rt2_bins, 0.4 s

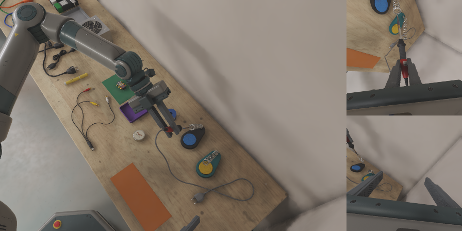R 704 -4 1197, 70 66 -28, 71 -60 37, 128. L 616 329 1116, 48 -58 -66, 84 8 54, 18. Camera 599 -56 1903, 3 49 -87, 100 -7 -1

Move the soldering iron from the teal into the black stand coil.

0 128 128 128 128 128 128 0 135 134 116 128 128 128 255
